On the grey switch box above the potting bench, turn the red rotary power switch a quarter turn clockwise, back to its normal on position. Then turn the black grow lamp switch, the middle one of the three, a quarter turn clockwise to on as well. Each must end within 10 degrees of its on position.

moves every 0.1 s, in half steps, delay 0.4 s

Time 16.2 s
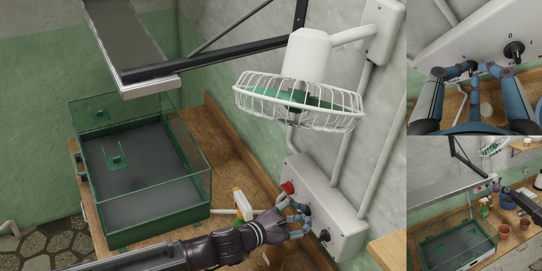C542 R562720419582523552501590457020t500481647i515509647m485511647e488705379

R499506504569522547500
R499506504562518541500m499494499
R499504504549516532500
R501504504538512524500t500503498
R501502504525508516500m500493499
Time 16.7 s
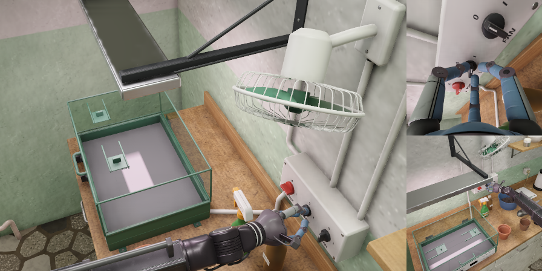C542 R562721419582525552467594506020t500482647i515509647m485511647e488705380

Rt500504498
Rm498492499
Rt500505498m497491500
Rt500506498
hold
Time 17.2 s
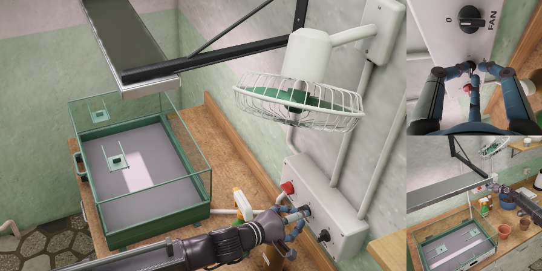C542 R561721420582526551454583531020t500481647i515509647m486511646e488705380

R502502499498500499500t500503498i503502500m493492499
R501500498485496490500t500496498i508505500m487495499
R496500495469490480500t500489498i512507500m480499499
R485498490456486471500t500482498i515509500m473503499
R471494485451484466500t500479500i516509500m468508499
R454490476454486463500t500480501i517510500m477513499
R438482464460488463500t500486502i513507500m492512501
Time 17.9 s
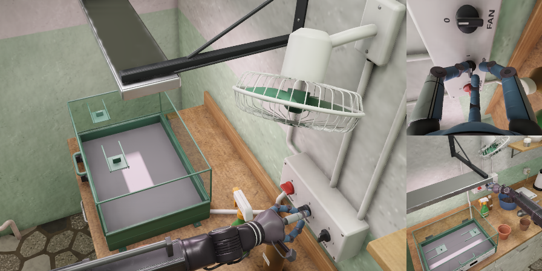C542 R562721420582526551455585529026t500478646i519511646m484510645e488705380

R421468448476492465500t500493501m502508502
R408456439487494468500
R402448432498496470500
R401446430502498472500
R411452436505498476500
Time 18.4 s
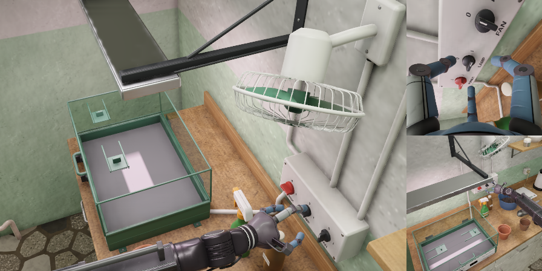C542 R555720416583523552474596499083t500451646i541524647m452523645e478706375

R424462447507500479500
R445472460
R461482474504500491500
R477488486
hold
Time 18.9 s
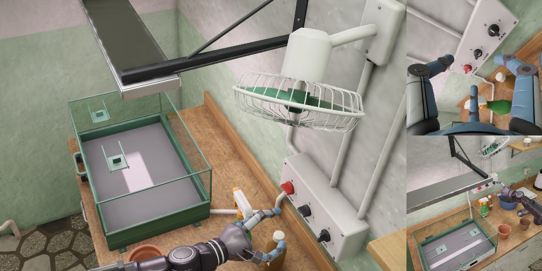C542 R537710404584509553492600497084t500450647i543525647m456525647e460705363

R495498497
hold
hold
hold
hold
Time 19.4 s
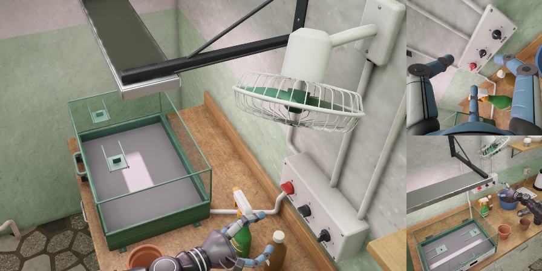C542 R531707399585503553497600499084t500450647i543525647m456525647e454705360

hold
hold
hold
hold
hold
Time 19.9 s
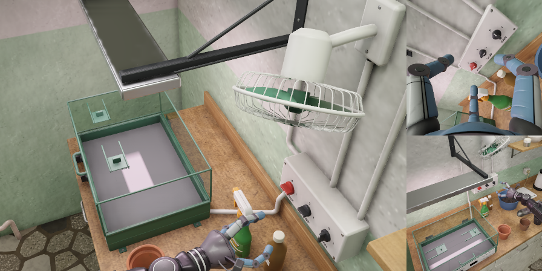C542 R530707399585503553497600499084t500450647i543525647m456525647e454705360

hold
hold
hold
hold
hold
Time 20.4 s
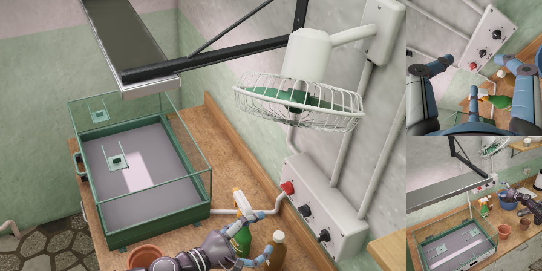C542 R530707399585503553497600499084t500450647i543525647m456525647e454705360

done
